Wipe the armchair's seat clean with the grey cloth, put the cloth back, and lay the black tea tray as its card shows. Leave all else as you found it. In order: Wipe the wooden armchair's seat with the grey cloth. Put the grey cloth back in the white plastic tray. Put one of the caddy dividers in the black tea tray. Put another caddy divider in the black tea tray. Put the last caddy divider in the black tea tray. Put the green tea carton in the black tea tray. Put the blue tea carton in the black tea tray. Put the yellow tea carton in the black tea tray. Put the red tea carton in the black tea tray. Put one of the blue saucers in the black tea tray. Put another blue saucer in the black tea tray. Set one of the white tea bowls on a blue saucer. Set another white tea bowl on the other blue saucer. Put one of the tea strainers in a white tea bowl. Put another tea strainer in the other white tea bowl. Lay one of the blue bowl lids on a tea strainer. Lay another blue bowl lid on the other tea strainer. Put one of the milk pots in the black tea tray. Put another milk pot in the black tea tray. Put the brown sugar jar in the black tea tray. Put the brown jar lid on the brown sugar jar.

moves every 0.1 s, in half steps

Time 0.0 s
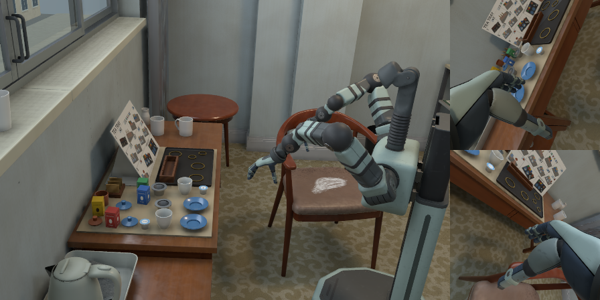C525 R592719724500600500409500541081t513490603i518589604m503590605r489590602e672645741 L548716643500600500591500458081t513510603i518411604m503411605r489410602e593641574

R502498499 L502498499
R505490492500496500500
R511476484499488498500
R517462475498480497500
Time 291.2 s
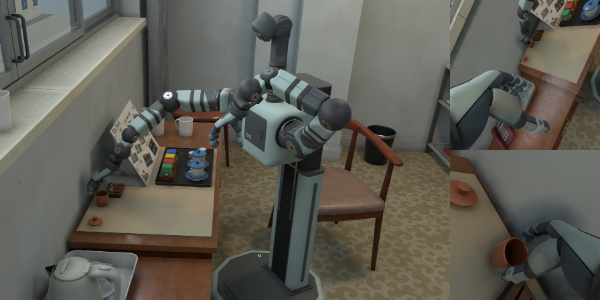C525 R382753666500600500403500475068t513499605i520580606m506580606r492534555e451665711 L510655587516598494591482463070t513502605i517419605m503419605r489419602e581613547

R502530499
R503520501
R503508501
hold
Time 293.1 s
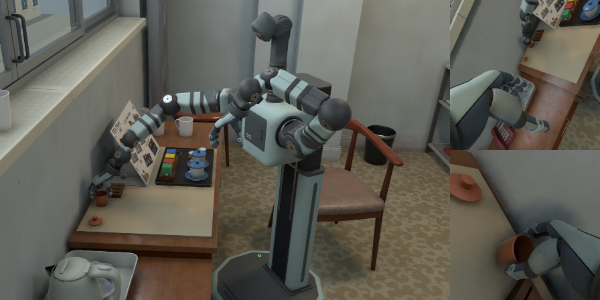C525 R382757666500600500403500475053t513507605i520573606m505572605r492534555e451668710 L510655587516598494591482463070t513502605i517419605m503419605r489419602e581613547

Rt500510500m500496499
R503486501t500511499i500495500m500494499
R504466502i499494500m500492499r500500498
R519450507r500500498
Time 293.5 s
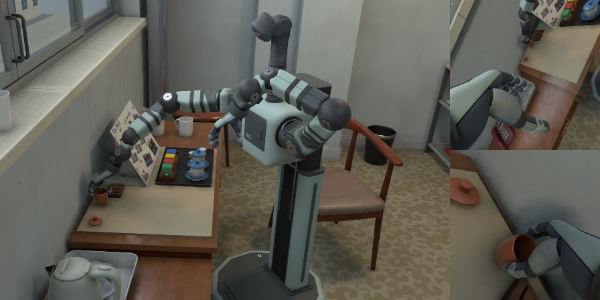C525 R382753666500600500403499475049t513509605i520571606m505571605r492534552e451666711 L509655587516598494591482463070t513502605i517419605m503419605r489419602e581613547

R546442521r500500498
R569442534t501511499r500500498e522462583
R582448543r500500498e529470591
R584454551e538476590
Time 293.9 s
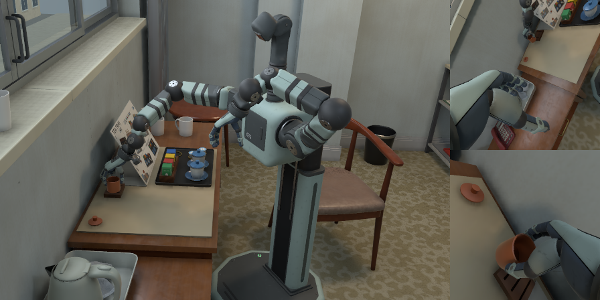C525 R396741673499600500403499476049t513509605i520571606m505571605r492534549e455658727 L510655587516598494591482463070t513502605i517419605m503419605r489419602e581612547

R584460558e548486591
R581462565t500511499r500501499
R580466570501500497500
R575468573
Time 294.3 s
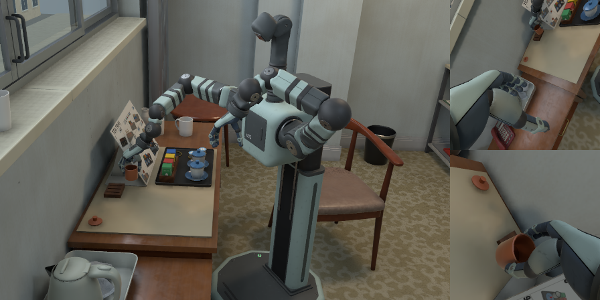C525 R412734688499600500403499476049t513509605i520571606m505571605r492535548e467656746 L510655587516598494591482463070t513502605i517419605m503419605r489419602e581613547

R571472578499502498500
R564474583500506500500r500501499
R560476588500508500500
R557478590500510500500
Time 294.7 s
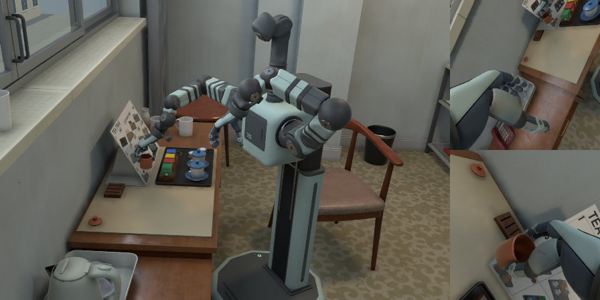C525 R423729703499600500402499479049t513509605i520571606m505571605r492536547e486661763 L510655587516598494591482463070t513502605i517419605m503419605r489419602e581613547

R551482593499514498500
R546486596501516497500e600530534
R543488598502516499500
R541492599502516499500
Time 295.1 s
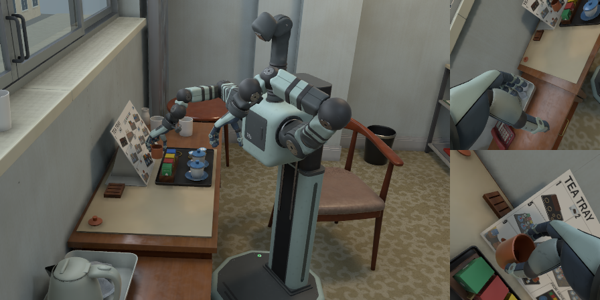C525 R434726726500600500400500491049t513509605i520571606m505571605r492536547e508668771 L510655587516598494591482463070t513502605i517419605m503419605r489419602e581613547

R535494601500516500500
R532498603500518500500
R530502604500518500500
R527506603500518500500
